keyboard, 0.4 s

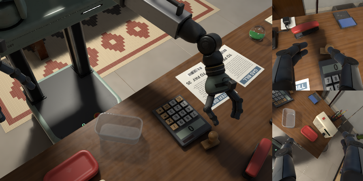R -292 512 372, 48 78 -40, -15 -37 -91, 126, tips 0 -75 146, 12 74 147, -12 74 147. L 284 747 466, 25 72 -65, -93 0 -36, 53, tips 0 36 146, 12 -35 147, -12 -35 147. Camera 859, -1 79 61, 100 1 0

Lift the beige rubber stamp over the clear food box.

L> a23 f7 s2 e2 x12 thumb 0 -5 -1 index 0 5 -1 middle 0 5 -1
